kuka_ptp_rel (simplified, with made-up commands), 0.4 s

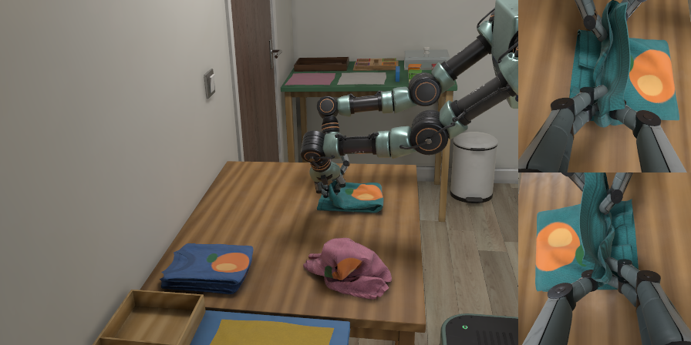R joints 45 -6 40 28 -93 7, 593 -60 59, -17 52 -84, 98 0 -19, 0, tips 0 -6 147, 12 8 149, -12 7 147. L joints 45 -6 40 28 -93 7, 592 52 58, -16 -52 -84, -98 0 19, 0, tips 0 3 145, 12 -4 148, -12 -6 146. Torso joints 769. Base. Camera 402 1731 861, 22 -89 -39, -97 -22 -7

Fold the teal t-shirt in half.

R: PTP_REL {A1 1.56, A2 -0.06, A3 -3.15, A4 -0.30, A5 0.86, A6 -0.27}
L: PTP_REL {A1 1.26, A2 0.05, A3 -2.74, A4 0.09, A5 0.82, A6 -0.31}
